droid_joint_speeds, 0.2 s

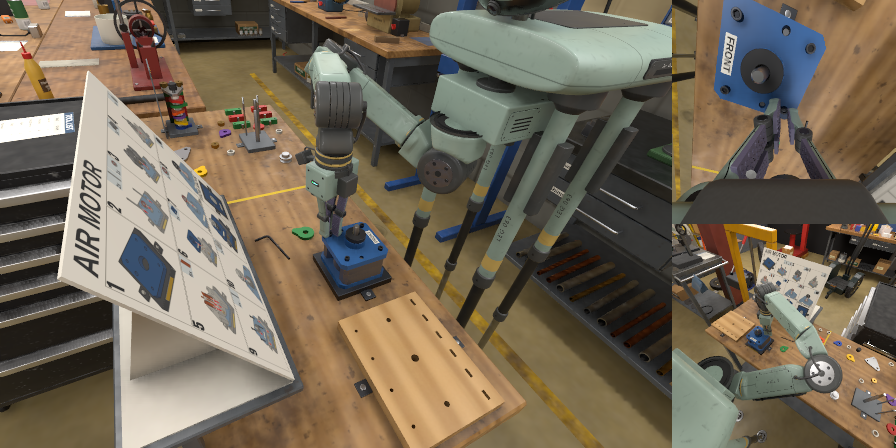R joints 64 113 -66 126 -58 94 138, 559 44 80, 0 0 -100, 94 34 0, 9. Torso joints 613. Base. Camera 812 504 524, -39 -66 -64, -89 46 7

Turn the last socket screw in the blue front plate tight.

[0.02, 0.02, -0.01, 0.01, 0.01, -0.02, 0.74, 0.96, 0.003, 0.000, 0.000, 0.00]
